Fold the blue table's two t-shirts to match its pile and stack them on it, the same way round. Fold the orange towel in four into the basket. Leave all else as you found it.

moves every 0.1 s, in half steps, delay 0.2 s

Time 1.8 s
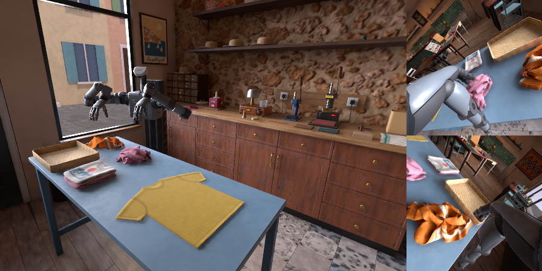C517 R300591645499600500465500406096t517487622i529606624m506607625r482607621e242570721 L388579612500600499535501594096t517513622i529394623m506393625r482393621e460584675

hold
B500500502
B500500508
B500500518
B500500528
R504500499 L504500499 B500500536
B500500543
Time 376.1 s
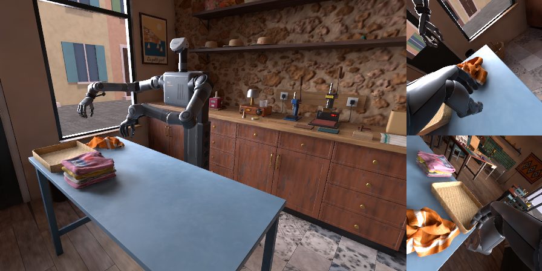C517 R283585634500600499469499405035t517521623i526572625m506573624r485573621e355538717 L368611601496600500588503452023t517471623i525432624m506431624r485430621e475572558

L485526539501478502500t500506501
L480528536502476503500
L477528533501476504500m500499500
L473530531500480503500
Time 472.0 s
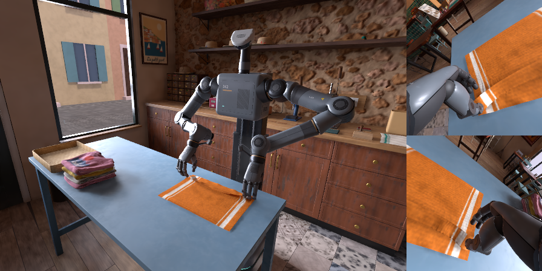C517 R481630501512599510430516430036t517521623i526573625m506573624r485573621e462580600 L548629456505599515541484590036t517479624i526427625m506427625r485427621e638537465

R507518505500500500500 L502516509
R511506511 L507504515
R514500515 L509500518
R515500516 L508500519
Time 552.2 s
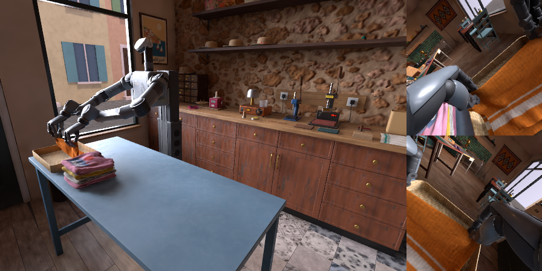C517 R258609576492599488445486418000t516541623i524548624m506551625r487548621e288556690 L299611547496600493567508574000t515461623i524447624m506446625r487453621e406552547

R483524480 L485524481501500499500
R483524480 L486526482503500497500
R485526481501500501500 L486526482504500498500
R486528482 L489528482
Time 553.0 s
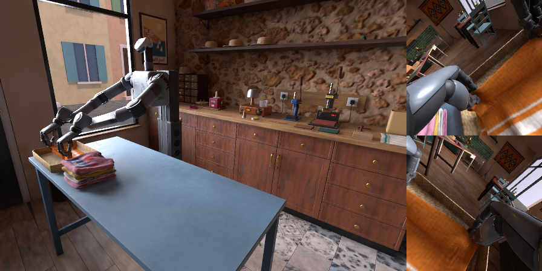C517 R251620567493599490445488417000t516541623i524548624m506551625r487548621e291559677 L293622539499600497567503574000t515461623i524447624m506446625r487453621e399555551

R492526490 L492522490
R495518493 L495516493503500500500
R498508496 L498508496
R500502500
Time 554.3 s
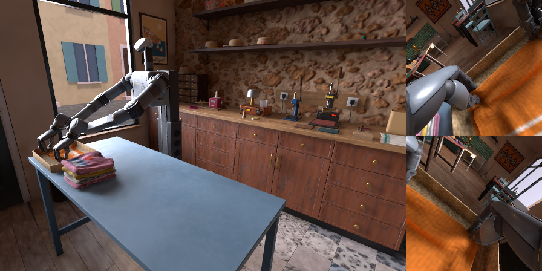C517 R247630563492599489445487418000t516541623i524548624m506551625r487548621e295561670 L290629535499600498567502574000t515461623i524447624m506446625r487453621e396557555

hold
hold
hold
R499500499t505531484 L500502497t506466483
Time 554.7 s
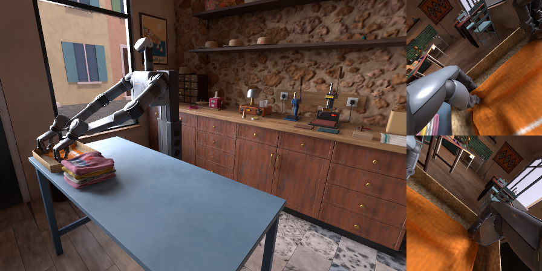C517 R247630563492599489444486418000t516541623i524548624m506551625r487548621e296561669 L290629535498600497567503574000t515461623i524447624m506446625r487453621e396557555

Rt504521490i499489494m500494496r500504500 L498502496t505476489i499511495m500506496r500495500
Rt502503498i500505500m500506499r499511501 L496500496t503496497i500497499m500495498r499490500
R499500499t501488501i501514501m500514500r499514501 L496500496t502511500i501487500m500488499r498482500
Rt500485501i501516500m500513499r499510500 L498500496t502514500i501486500m500488499
Rt500485502i501514500m500510500r499508499 L498500496t500515501i501488500r499490500
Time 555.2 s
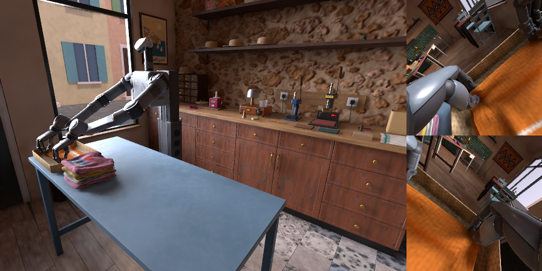C517 R247630563492599489444486418005t517537623i524557625m506560625r486559622e296561669 L289630534498600497567503574009t517465623i525440624m506438624r486439621e395557555

R500498500t500494501i501506500m500503500 L498500496t500506501i500495501
Rt500499500i500501500 L497498497i500499501m500500501
R499500499 Li500501500
Lt500499500
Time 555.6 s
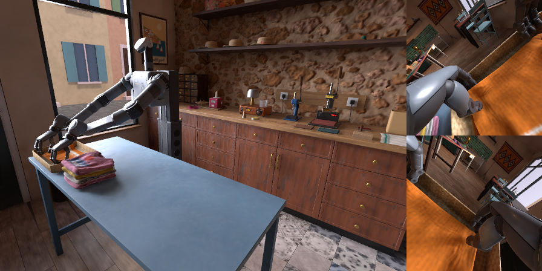C517 R247630563492599489444486418022t517528624i525566625m506566625r486565621e296561669 L289630533498600497567503574026t517474624i525432625m506432624r486433621e395557555

hold
hold
R501490501 L500492500e498490493
R501482501 L500484500
R500474500 L499474499
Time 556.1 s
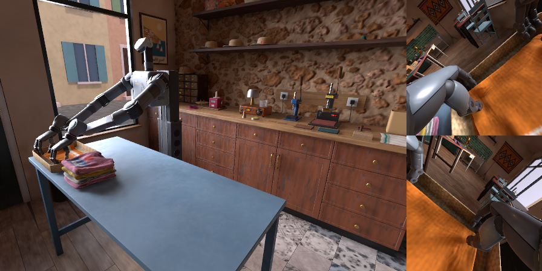C517 R247629562492599489444486418021t517528623i525565624m506565625r486565621e295561669 L289629533498600497567503574024t517474624i525433624m506433625r486433621e394556555

R501466501e484482512 L499466499
R500462503 L499462499
R501464501 L500462497
R500464500 L497464497
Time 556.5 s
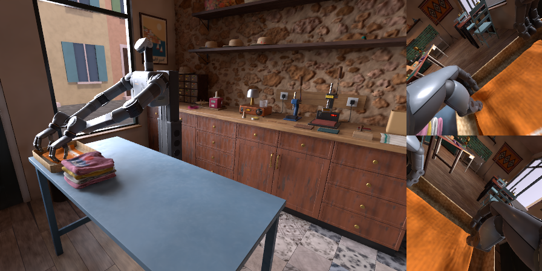C517 R247622563492599489444486418021t517528623i525565624m506565625r486565621e292558671 L289622533498600497567503574024t517474624i525433624m506433625r486433621e395553552

R499462501500498500500 L498464496
R500462503 L498464496
R500464503 L500464497
R500470503 L500470497
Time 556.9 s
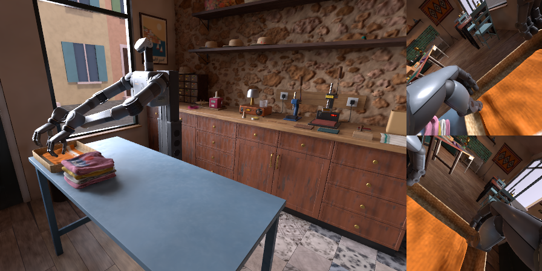C517 R247614563492599489445486418021t517528623i525565624m506565625r486565621e290555674 L288614532498600497567503574024t517474624i525433624m506433625r486433621e396550550

R501480501 L500480497
R500490500 L501490499
L500496500
hold
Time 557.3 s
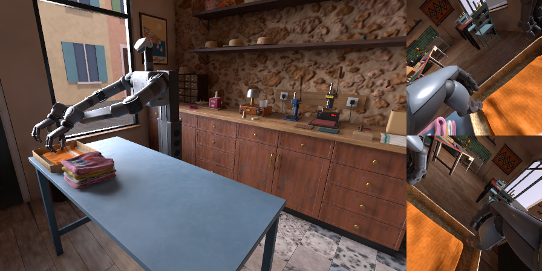C517 R247610563492599489445486418021t517528623i525565624m506565625r486565621e289553675 L288610532498600497567503574024t517474624i525433624m506433625r486433621e397549549

hold
R505488510500502500500t500497500i500503500m500503500r500504500 L509482508t500503500i500497500m500497500r500497500
R511476518t500491500i501509500m500509500r499509500 L519460515t500508500i501492500m500491500r499491500e522480482
R517466529501504499500t500486500i501514500m500514500r499514500 L535438521499500501500t500513500i501487501m500486500r499489500e535470473
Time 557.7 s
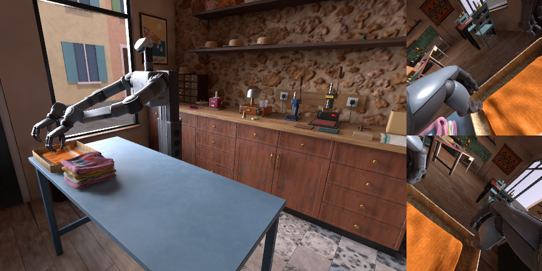C517 R247608564492599489444486418024t517527623i525567624m506567625r486567621e288553676 L289607533498600497567503574027t517475624i526431624m506431625r485431621e398548549

R520458537501506499500t500483500i502516500m500516500r499516500 L549426526t500517500i502484501m500484500r499487500
R522456544501506499500t500482500i502517500m500517500r498517500 L566432525500498500500t500518500i502483500m500483500r499485500
R522460547501506499500t500483500i501516500m500516500r499516500e487482550 L579446520500496500500t500516500i501485500m500485500r499484500
R521470551501506499500 L588462510500496500500i501491499r499488500
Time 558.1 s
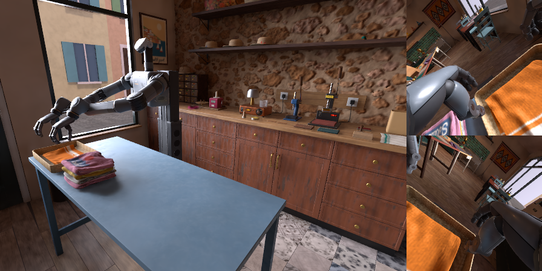C517 R251600572492599489441487420058t517510624i527584625m506584625r484584621e286551685 L299594537497600496567505574061t517492624i527414625m506414625r484417621e408542543

R523478555503506497500 L595474499501494499500
R523486558503504497500 L600482491500494497500
R520488558503504497500 L600484485500494497500e593466495
R519490560503506497500 L600486482501494499500e594454501
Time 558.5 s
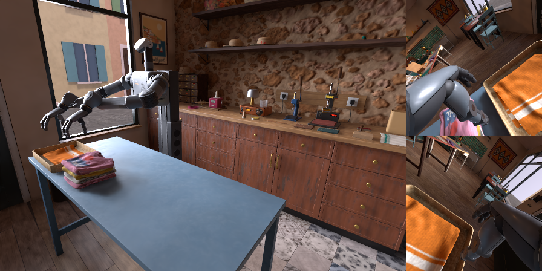C517 R256595584493599491438488423080t517498623i528595625m506595625r483595621e284549697 L319587537497600495564506577080t517502624i528405624m506405625r483405622e427538539

R517492561503506497500 L599488479501494499500
R516494560501504499500 L599492477501494499500
R514494562501504499500 L598494475500494500500
R513494563503504497500 L598496475501494499500
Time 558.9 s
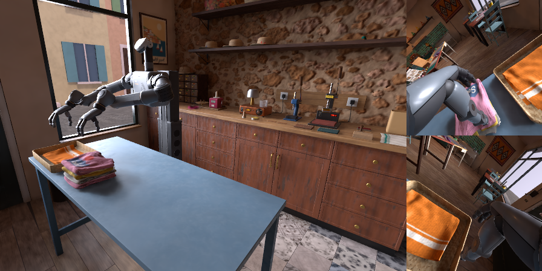C517 R260593599494599492434490425080t517498623i528595625m506595625r483595621e285546710 L344585532497600496560505580080t517502624i528405624m506405625r483405621e448527541

R513496563503504497500e510466555 L598498475501494499500
R513498563503506497500 L597498477501492499500
R513498563504506498500 L595500475501492499500
R510498563504506498500 L596502474503492497500
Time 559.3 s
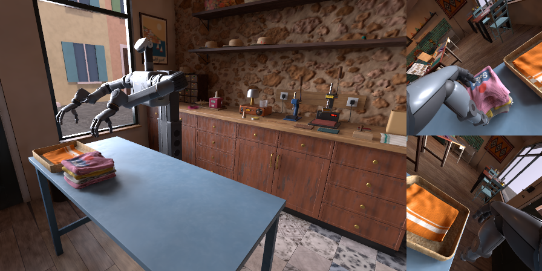C517 R263592613495600494431492428080t517498623i528595625m506595625r483595621e288539723 L365584527498600496556505583080t517502624i528405624m506405625r483405621e465510551

R509498562503506497500 L598504472503492497500
R507498563503506497500 L598504470501492499500
R507498563503504497500 L595504470501494499500
R507498563503504497500 L593506468504494498500
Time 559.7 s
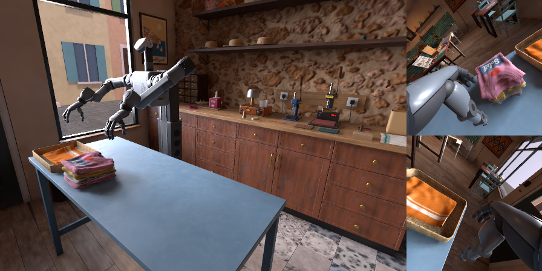C517 R265591625496600496428494431080t517498623i528595625m506595625r483595621e292530734 L384585521499600497552503586080t517502624i528405624m506405625r483405621e472491564

R505498563503506497500 L595510467504492498500
R502500564501506499500 L594512464501492499500
R503500562501506499500 L592512464501492499500
R504500549503506497500 L574510472501494499500
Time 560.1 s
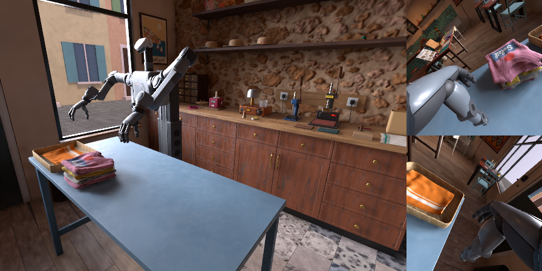C517 R266591641498600497425496434080t517498623i528595625m506595625r483595621e299513742 L407587513500600499547501588080t517502624i528405624m506405625r483405621e474481574

R502500534 L551508479
R500502518 L526506489
L507502495500498500500
hold
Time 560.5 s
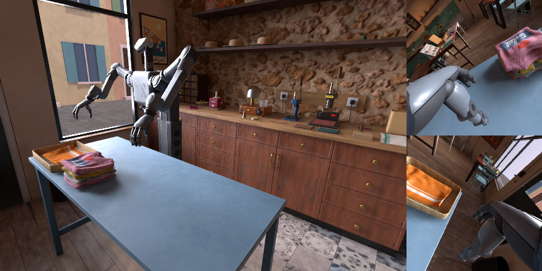C517 R267591647499600498424498436080t517498623i528595625m506595625r483595621e303500742 L417589510500600500545500589080t517502624i528405624m506405625r483405621e476480577

L499500501
hold
hold
hold
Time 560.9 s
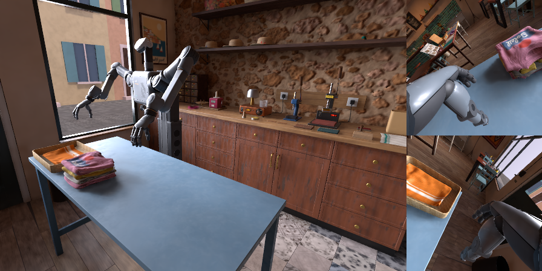C517 R267591647499600498424498436080t517498623i528595625m506595625r483595621e303500742 L417589510500600500544500590080t517502624i528405624m506405625r483405621e476481577

hold
hold
hold
hold
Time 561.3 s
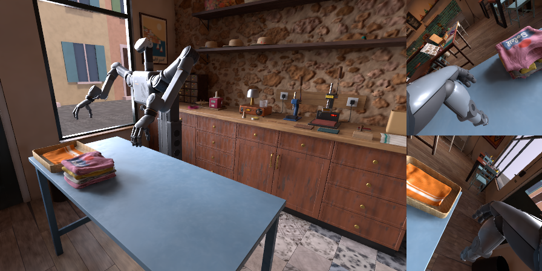C517 R267591647499600498424498436080t517498623i528595625m506595625r483595621e303500742 L417589510500600500544500590080t517502624i528405624m506405625r483405621e476481577

hold
hold
hold
hold
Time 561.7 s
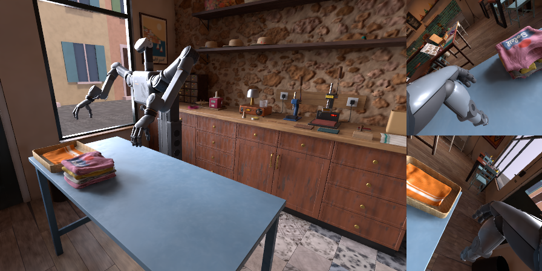C517 R267591647499600498424498436080t517498623i528595625m506595625r483595621e303500742 L417589510500600500544500590080t517502624i528405624m506405625r483405621e476481577

done
